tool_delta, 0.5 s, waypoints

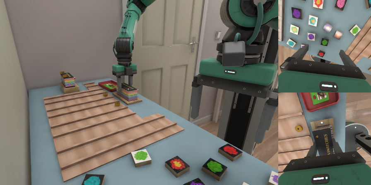R -69 261 768, -1 100 0, 83 1 55, 48. L 169 167 283, 0 100 0, -71 0 70, 110. Base. Camera 304, 0 34 94, 100 0 0

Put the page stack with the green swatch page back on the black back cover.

R500501500500500500515 L500500500500500500500 B500500500
